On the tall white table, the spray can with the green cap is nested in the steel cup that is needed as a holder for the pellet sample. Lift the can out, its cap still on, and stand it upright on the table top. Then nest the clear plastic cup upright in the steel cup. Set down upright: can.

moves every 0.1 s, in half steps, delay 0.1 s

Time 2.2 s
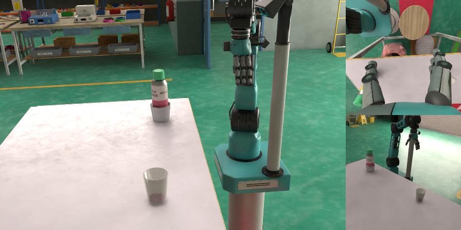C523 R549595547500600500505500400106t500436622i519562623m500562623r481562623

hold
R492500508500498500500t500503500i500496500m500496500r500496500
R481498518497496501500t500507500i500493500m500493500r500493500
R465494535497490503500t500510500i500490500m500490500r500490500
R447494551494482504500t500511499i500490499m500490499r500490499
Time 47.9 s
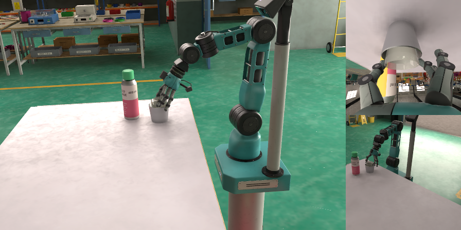C523 R478637605444582488521500402061t500459622i519566621m500534623r481565622

Rt500499500m500501500
hold
Rt500499500
Rt500499500m500501500
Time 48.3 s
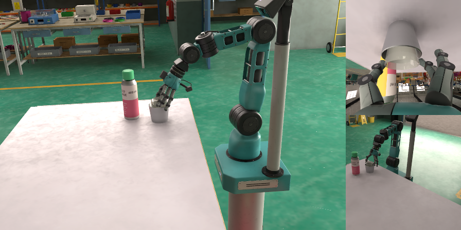C523 R478636605444582488521500402064t500457622i519566621m500536623r481565622

Rt500497501m500503500
R500498500t500490501i500507497m500509500r500507496
R504488502t500485500i500513493m500515500r500512494
R512476503t500484500i500514492m500517500r500516490
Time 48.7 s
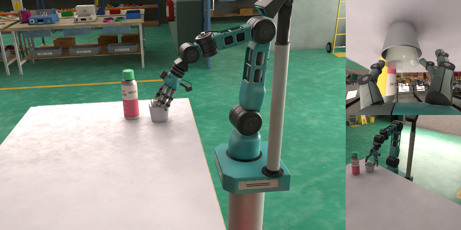C523 R478636605444582488521500402075t500452623i519569620m500541623r481568621

R520456504t500489499i500511492r500512492
R524438504i500509493
R528430506t500499499
R525434507
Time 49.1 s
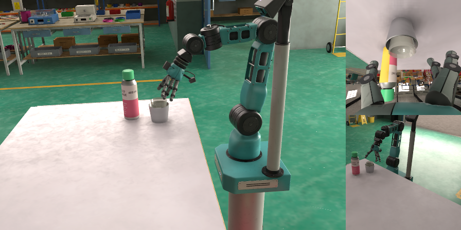C523 R483626606444582488521500402102t500439622i519583611m500556623r481579615

R520450504t500502500i500502498
R512468503t500502500r500504496
R508484501t500503500
Rr500504497
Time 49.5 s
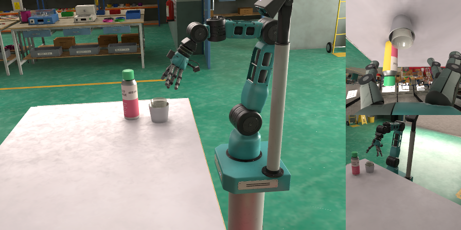C523 R487616607444582488521500402100t500441622i519586609m500556623r481579614

hold
hold
Rr500503497
Rr500503497
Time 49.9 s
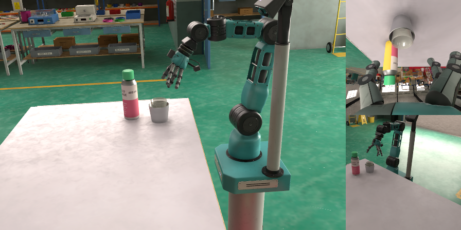C523 R487616606444582488521500402098t500443622i519586608m500556623r481583612

Rr500503497
hold
hold
hold
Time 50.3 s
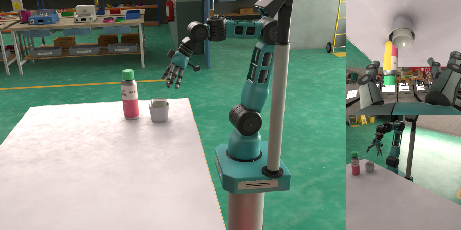C523 R487616606444582488521500402098t500443622i519586608m500556623r481582612

hold
hold
hold
hold
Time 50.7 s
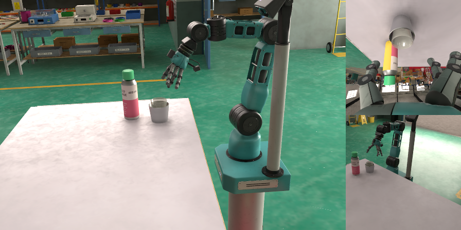C523 R487616606444582488521500402098t500443622i519586608m500556623r481582612

done
